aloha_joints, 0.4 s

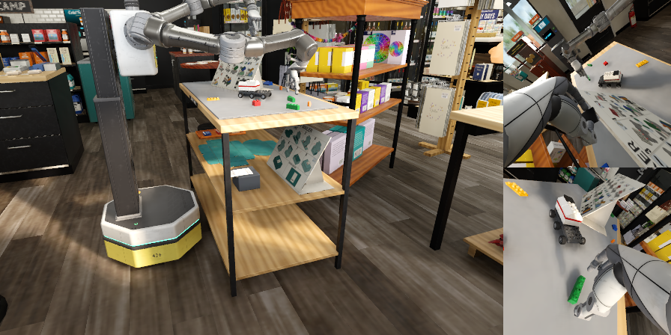R joints 64 45 -43 56 104 -86 -72, 746 -303 911, 0 0 -100, 0 100 0, 51, tips 11 5 134, 16 97 135, 7 47 81, -11 44 72. L joints 102 56 -82 65 138 -78 -57, 723 207 1164, 0 0 -100, -4 100 0, 13, tips 16 -31 123, 18 -71 124, 7 -48 68, -11 -46 61. Torso joints 700. Base. Camera 63 -1766 1167, 28 88 -38, 95 -31 -2
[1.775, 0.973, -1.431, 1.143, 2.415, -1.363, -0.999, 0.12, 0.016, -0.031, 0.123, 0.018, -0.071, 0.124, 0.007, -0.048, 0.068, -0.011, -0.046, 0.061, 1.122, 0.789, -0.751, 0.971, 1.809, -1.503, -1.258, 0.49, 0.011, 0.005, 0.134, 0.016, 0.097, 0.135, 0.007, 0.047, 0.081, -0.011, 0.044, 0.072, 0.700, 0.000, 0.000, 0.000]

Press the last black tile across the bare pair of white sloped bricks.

[1.802, 0.930, -1.432, 1.384, 2.430, -1.239, -0.934, 0.00, 0.017, -0.039, 0.120, 0.020, -0.062, 0.121, 0.007, -0.048, 0.069, -0.011, -0.045, 0.061, 1.124, 0.787, -0.752, 0.966, 1.808, -1.503, -1.259, 0.49, 0.011, 0.005, 0.134, 0.016, 0.097, 0.135, 0.006, 0.047, 0.080, -0.010, 0.043, 0.071, 0.700, 0.000, 0.000, 0.000]
